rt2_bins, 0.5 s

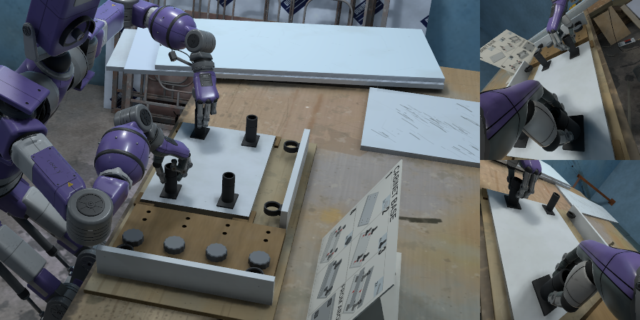R 405 -1 856, 0 0 -100, 77 64 -1, 23, tips 16 24 124, 25 62 125, 10 63 124, -10 43 56. L 405 299 855, 0 0 -100, -44 90 0, 23, tips 19 -26 124, 25 -64 126, 9 -63 126, -10 -43 56. Base. Camera 853 -1510 1941, -15 82 -55, 98 21 5

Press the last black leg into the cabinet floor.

0 128 128 131 128 128 128 234 127 124 132 128 130 129 129 130 130 128 128 128 128 128 128 128 128 128 235 127 132 132 129 125 130 129 128 128 128 128 128 128 128 128
